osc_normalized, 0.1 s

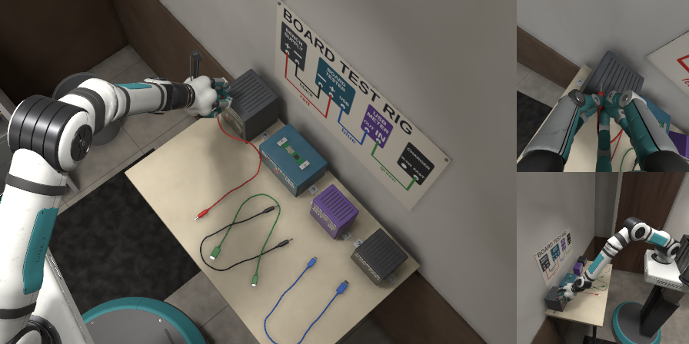R 680 395 167, 68 9 -73, -10 -97 -21, 8, tips 0 -12 145, 10 -4 144, 6 8 144, -6 13 146, -13 -8 145. Base. Camera 385 -274 1369, 20 33 -92, 85 -53 -1

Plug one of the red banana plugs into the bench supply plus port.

[0.030, 0.002, -0.003, 0.000, 0.000, 0.000, 1.00, 0.000, 0.000, 0.000, 0.000, 0.000, 0.000, 0.000, 0.000, 0.000, 0.000, 0.000, 0.000, 0.000, 0.000, 0.000, 0.000, 0.000, 0.000]
